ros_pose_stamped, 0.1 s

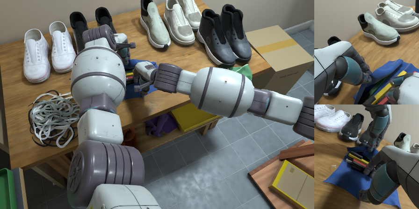R 855 27 787, 19 15 -97, 98 -12 18, 46, tips 22 22 153, 30 88 155, 6 89 154. L 975 40 836, 0 -15 -99, -91 41 -6, 0, tips 21 -52 155, 30 -68 155, 6 -62 155. Base. Camera 310 220 1495, 50 -25 -83, -43 -90 1
right_pose: {position: {x: 0.8545, y: 0.0275, z: 0.7865}, orientation: {x: 0.739, y: 0.662, z: 0.124, w: 0.008}}
right_gripper: {position: 0.0461}
right_thumb: {thumb_x: 0.0218, thumb_y: 0.0219, thumb_z: 0.1527}
right_index: {index_x: 0.0299, index_y: 0.0881, index_z: 0.1545}
right_middle: {middle_x: 0.0058, middle_y: 0.0885, middle_z: 0.1540}
left_pose: {position: {x: 0.9751, y: 0.0402, z: 0.8362}, orientation: {x: 0.539, y: -0.839, z: 0.065, w: 0.042}}
left_gripper: {position: 0.0000}
left_thumb: {thumb_x: 0.0214, thumb_y: -0.0520, thumb_z: 0.1545}
left_index: {index_x: 0.0299, index_y: -0.0675, index_z: 0.1553}
left_middle: {middle_x: 0.0056, middle_y: -0.0617, middle_z: 0.1548}
base: {forward: 0.0000, left: 0.0000, turn_left: 0.000}

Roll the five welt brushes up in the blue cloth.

right_pose: {position: {x: 0.8523, y: 0.0267, z: 0.7814}, orientation: {x: 0.739, y: 0.662, z: 0.120, w: 0.006}}
right_gripper: {position: 0.0522}
right_thumb: {thumb_x: 0.0199, thumb_y: 0.0166, thumb_z: 0.1542}
right_middle: {middle_x: 0.0058, middle_y: 0.0888, middle_z: 0.1543}
left_pose: {position: {x: 0.9759, y: 0.0403, z: 0.8366}, orientation: {x: 0.539, y: -0.839, z: 0.065, w: 0.042}}
left_thumb: {thumb_x: 0.0234, thumb_y: -0.0711, thumb_z: 0.1479}
left_index: {index_x: 0.0292, index_y: -0.0551, index_z: 0.1505}
left_middle: {middle_x: 0.0067, middle_y: -0.0560, middle_z: 0.1517}
